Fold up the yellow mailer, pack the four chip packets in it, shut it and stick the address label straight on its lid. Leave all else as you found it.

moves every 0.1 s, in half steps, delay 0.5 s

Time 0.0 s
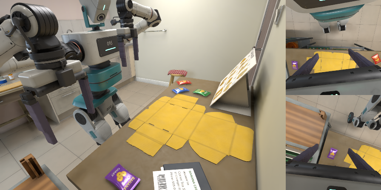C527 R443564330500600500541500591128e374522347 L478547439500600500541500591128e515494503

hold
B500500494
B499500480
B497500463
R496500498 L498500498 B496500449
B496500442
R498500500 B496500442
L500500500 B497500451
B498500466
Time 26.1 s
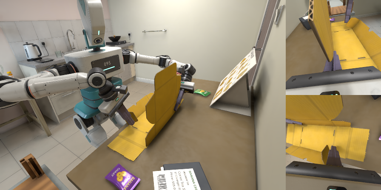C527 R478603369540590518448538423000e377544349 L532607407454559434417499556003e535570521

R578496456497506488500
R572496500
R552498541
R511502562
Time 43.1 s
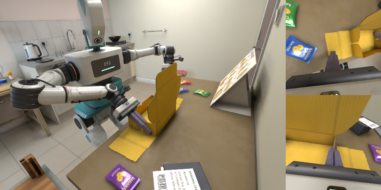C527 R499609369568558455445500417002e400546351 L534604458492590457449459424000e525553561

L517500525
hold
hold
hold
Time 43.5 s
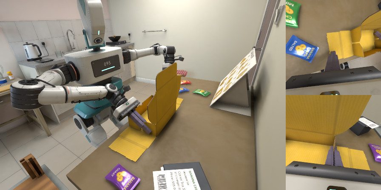C527 R499609369568558455445500417002e400546351 L534604458492590457449459424000e525553561

R500492500502500498500 L504510498
R500484500504500496500 L508520496500498502500
R500478500506500496500 L507528490
R500478502506500496500 L505530484
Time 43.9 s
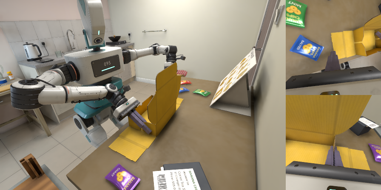C527 R499609369568558455445500417002e400546351 L538604463491589456449458425000e523553564

R502484500 L495520476
R500496500 L486504471
R500508500498500500500 L485492473
R502518504496500502500 L483480473498500500500
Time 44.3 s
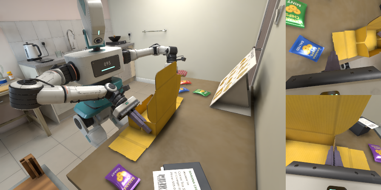C527 R499607369569558456445502417002e398545351 L539607462491589456450458424000e524554563

R505520510498498502500e514504501 L481468473496500500500e509484485
R503516510500498500500 L483460475496500500510
R502510508 L483456475494500502507
R502506508 L483458473492500504513
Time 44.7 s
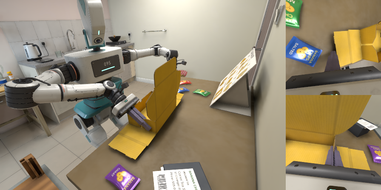C527 R498605368569557456444503417002e397545350 L537610457491590457451458424000e526554559

R502502506 L480460471490500507500
L478462467488500509531
R500502504500500500500 L476470463485500511500
L474484461483500511540
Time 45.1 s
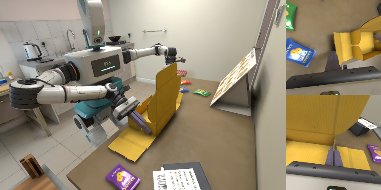C527 R498608368568557454444500417002e400546351 L534603452491589455451457425000e528551556

R502500504 L474498461483500511528
L474510459486500509518
L474518459490500505500
L474518459
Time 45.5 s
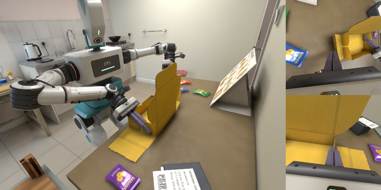C527 R499609368568558455444500417002e400546351 L530595446487585448453449428016e529551554

L478512457504498494500
L480506455509496487500e521480439
L484502459515494483500
L488500467517494481503
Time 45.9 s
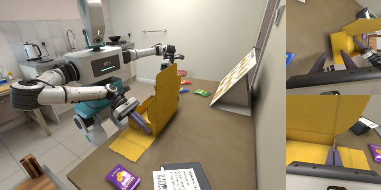C527 R499609368568558455444500417002e400546351 L524595437481577439457437435063e530553551

L493502472519496479500
L497502476519496479500
L505506480513494479500
L509508484507494482500
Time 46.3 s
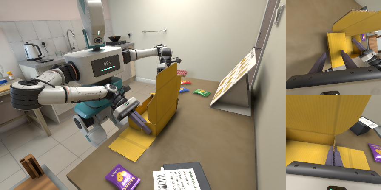C527 R499609368568558455444500417002e400546351 L519597427487580441455442432063e534550539

L513510487503496482496
L517512489501496482493
R500500500 L517514489501494480500
L519514489501494476496
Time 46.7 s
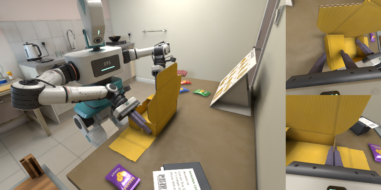C527 R499609369568558455444500417002e401546351 L517597421502588453450460423066e536544524

L519516489505494474500
L521518489507494474493
L523520489509496472500e494488456
L526520491509498472494e490488452
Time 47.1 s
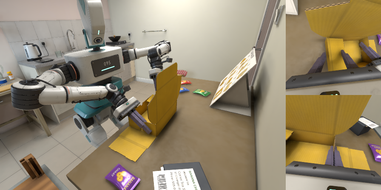C527 R499609369568558454444500417002e401546351 L521599418516588455448469420059e536542518

L524518493507498472500
L522516493505498476493
L518516499503498482500
L516516499499498484491
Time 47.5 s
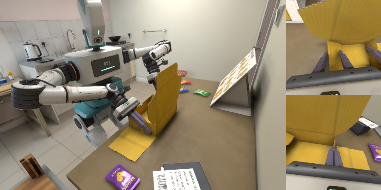C527 R499609369568558454444500417002e401546351 L525602416535584459446482418049e535540509

L512512503499500488500
L508510504500500494490
L508508506
L513508509502498498490
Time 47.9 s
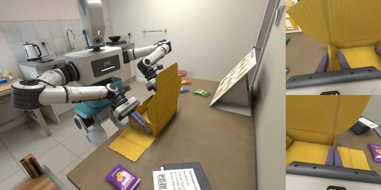C527 R499609369568558454444500417002e401546351 L529605414551578463445497417036e533540502

L513508511502498498490
L513508511
hold
hold
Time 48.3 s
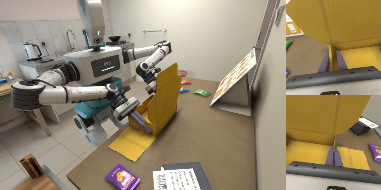C527 R499609369568558454444500417002e401546351 L531607414556573462445499417024e533541501

hold
hold
hold
hold
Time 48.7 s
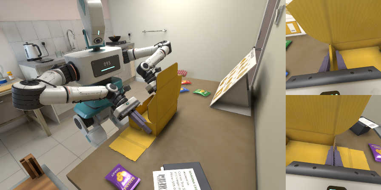C527 R499609369568558454444500417002e401546351 L531607415555573460444497417022e534541503

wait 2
L512510507504496496500
L514514505504496492500
L516520505501496488500
L518526503499496486500
L520532503499494488500
L520540503502494492500
L520546503504494494500
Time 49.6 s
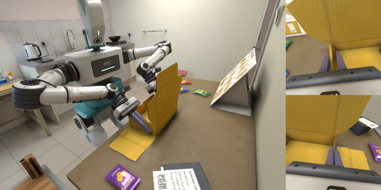C527 R499609369568558454444500417002e401546351 L531607415556572460444497417022e534541503

L520552503504494496500
L520554503506494498500
L520556503508496500500
L520556503
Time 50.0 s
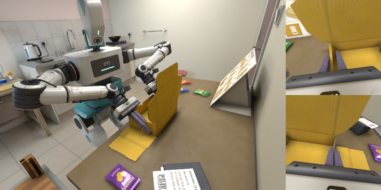C527 R499609369568557454444500417002e402546351 L531607415561566456444497418022e534543502

hold
hold
L518552503512494505510
L516546503512494507505
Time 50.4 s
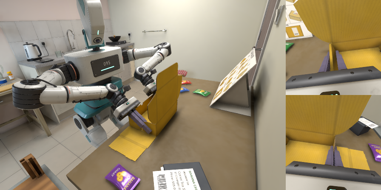C527 R499609369568557454444500417002e402546351 L531607415564561454444497417022e534544501

L514538503515496509500
L510530501517496511500
L506520500517496511500e495486488
L500492498510498505500
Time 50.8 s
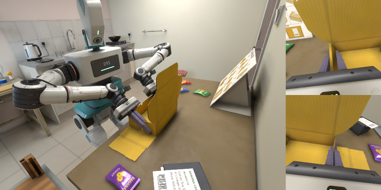C527 R499609369568557454444500417002e402547351 L531607415565561454444498417022e534544501

L500486500506498504500
L498488500504498504500
L498494500
L498498500
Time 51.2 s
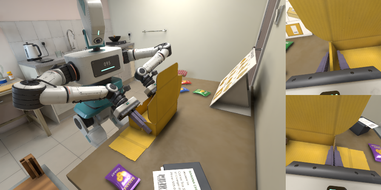C527 R499609369568557454444500417002e401546351 L532610414561568460445500417028e533543500

hold
hold
L504500502504500500496
L506500502506502498491
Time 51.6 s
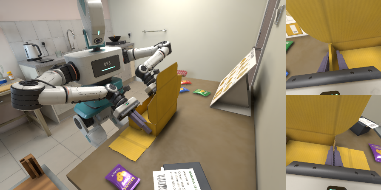C527 R499609369568557455445500417002e400546351 L531608414560571462445501416028e533541499

L508498504510502497500
L510496505512502497500
L511498509512500497500
L513500513512498495500
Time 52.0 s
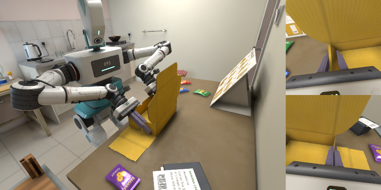C527 R499609369568557455445500417002e400546351 L532607415559572463445503416028e533541499

L513502515512498495500
L515502517512496495490
L515504519510496497500
L515506517508496498500
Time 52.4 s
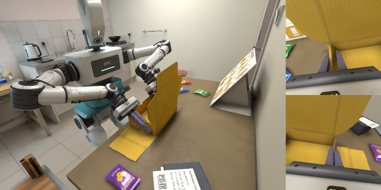C527 R499609369568558456444502417002e400546351 L532606414559573465443507418023e532539499

L513508513504496500500
L511508509500496502500
L508508506498496504500
L506506502498496502500
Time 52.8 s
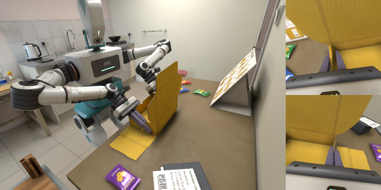C527 R499609370569558456445502417002e401546351 L533605415559573465443507418019e533539500

L506504502500496502500
L504504502500498500492
L506502502500498500492
L506502504502498500492
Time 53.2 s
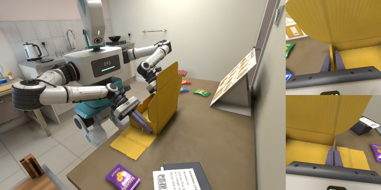C527 R499609370568558455444501417002e401546351 L533606416557573462443501418016e534540503

L506502504502498498500
L504502504502498498493
L504502504502498498493
L504502504504498498493
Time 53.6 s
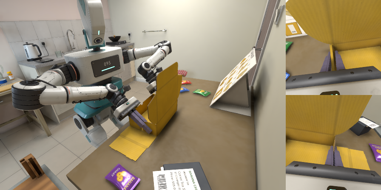C527 R499609369568557455444501417002e401546351 L533607415555574461443499418016e534541504

hold
hold
L500500500500500500500
hold
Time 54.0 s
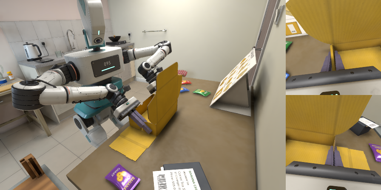C527 R499609369568557455444501417002e401546351 L533607415555574461444498417013e534541504

hold
hold
L500500500500500500500
hold
L500500500500500500494
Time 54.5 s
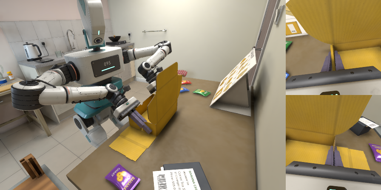C527 R499609369568557455444501417002e400546351 L533607415555574461444498417012e534541504

L500500500500500500495
L500500500500500500513
L504500502502500498500
L506502504504500496500
L502502504506500496500
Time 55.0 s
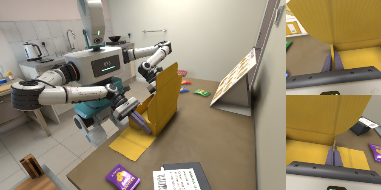C527 R499609369568557455444501417002e400546351 L533607415555574461444498417011e534541504

L500502502506500498500
L500502500506500498500
L500502500508500498500
L498502502512500497500
L500504502512500497500
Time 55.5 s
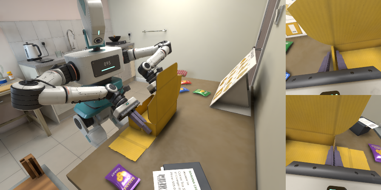C527 R499609369568557455445500417002e400546351 L534607416557573462444501417024e534541503

L500504500512498497500
L500504500512498497500
L502504500510500497500
L502502502506500498500
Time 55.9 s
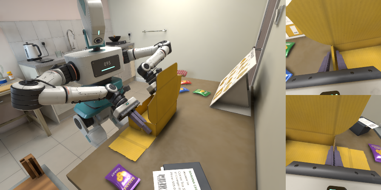C527 R499609369568557455445500417002e400546351 L534607416558574467444507417024e533540500

hold
hold
L502502502502500500476
hold
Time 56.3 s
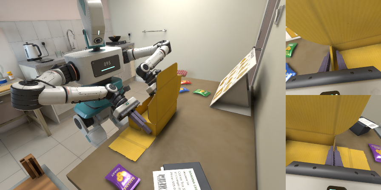C527 R499609369568557455445500417002e400546351 L533608416560576474445515418024e531539495

hold
hold
L502504502502500498500
L502506502502498498500
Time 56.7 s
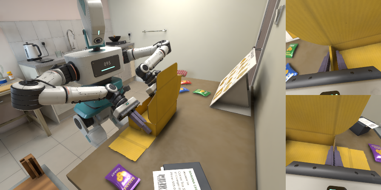C527 R499609369568557455444500417002e400546351 L534608416560576475445517418024e531539495

L502506502500496498500
L502506502498498500500
L504504502498498500500
L504506504498496502500
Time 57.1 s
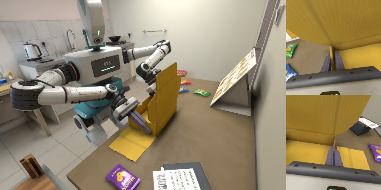C527 R499609369569557455445501417002e400546351 L533607416558576472443514419014e532539497

L502504504496498502500
L502502504496500502500
L502500502498500500500
L500500500498500500500
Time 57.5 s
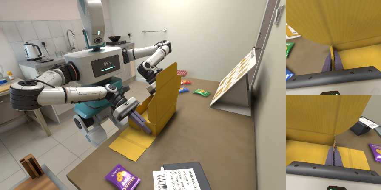C527 R499609369569557455445501417002e400546351 L533607415555577467443505418009e533541501

hold
hold
L502498500498500500510
L502500500498500500505
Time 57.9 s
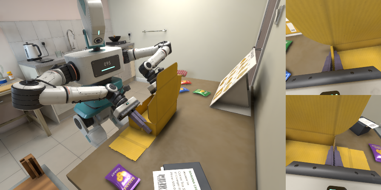C527 R499609369568557455445500417002e401546351 L533608415553577465444501417008e534542503

hold
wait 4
L502502500498500496500
L504504500495500490500
L504508498491500486500
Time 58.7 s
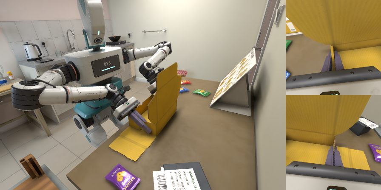C527 R499609369568557455445500417002e400546351 L533608415553577464444500417014e534542504

L506512498491498486500e500506492
L506516500493498488500
L504518500495498490500
L502520502498500494500
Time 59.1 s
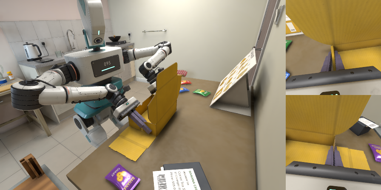C527 R499609369568557454444500417002e401546351 L534608415555575463444500417014e534543503

L500526502498500494500
L502528504498500492500
L502528502
L502526504495498488500
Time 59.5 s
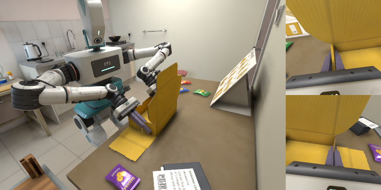C527 R499609369568557454444500417002e401546351 L534610415561567459445500417014e534544502

L504524502
hold
L504524502495500486500
hold
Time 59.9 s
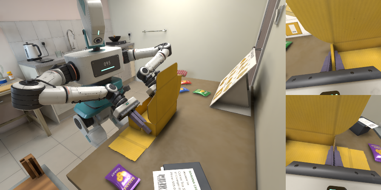C527 R499609369568557454444500417002e401546351 L534611415560568459444499417013e534545502

hold
L504526502
L504530502493500482500
L504534502493498480500
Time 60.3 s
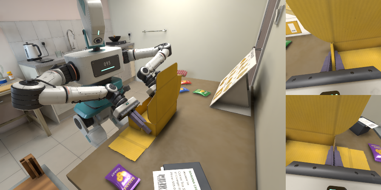C527 R499609369568557454444500417002e401546351 L534611415560569459445498417013e534545503

L504540504493498480500
hold
R502500500500498500500
hold
hold
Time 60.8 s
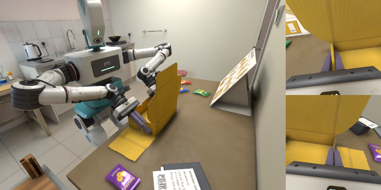C527 R498609369568557454444500417002e401546351 L534611414560568458444498417013e534545502

L505540510497496484500
L505536510497496486500
L504528508499496488500
L506518506499496488500
L506506504497498486500
L506498502497498488500
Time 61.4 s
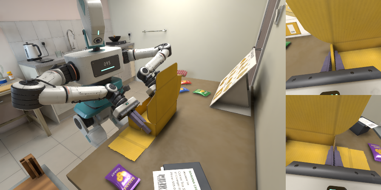C527 R498609369568558454444500417002e401546351 L534610414560567457443497418014e534545503

L506496500498498492500
L506494500
hold
hold
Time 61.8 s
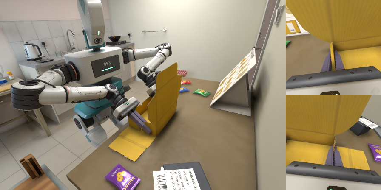C527 R499609369568558454444500417002e401546351 L534611415559570460444499417013e534545503

R498504500
L502500500500500496486
hold
hold
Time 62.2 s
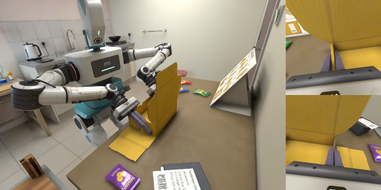C527 R499608369569557454444500417002e400546351 L534610415560569460445499417014e534545502

hold
L502502502
hold
hold
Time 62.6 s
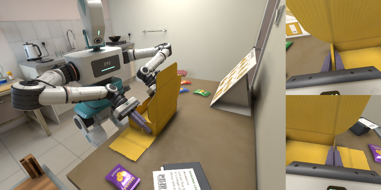C527 R499609369568557454445500417002e401546351 L534610415561568459444500417014e534545502

hold
L502504500
L502508500498500496500
L502514502496500494500e500504496
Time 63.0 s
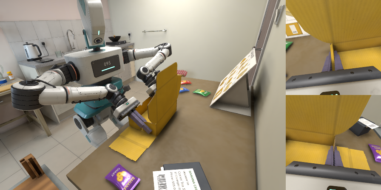C527 R499609369568557454445500417002e401546351 L534610415561568460445500417009e534544502

L502520502494498492500
L502522502493498490500
L504526502493498490510
L502526502493500490505
hold
L504520502495500488500
hold
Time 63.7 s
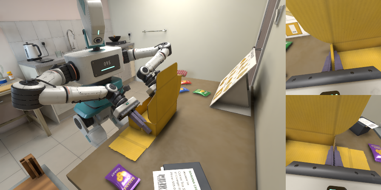C527 R499609369568557454444500417002e401546351 L534610415561568459445500417009e534544502

hold
hold
L504520502
L504522502
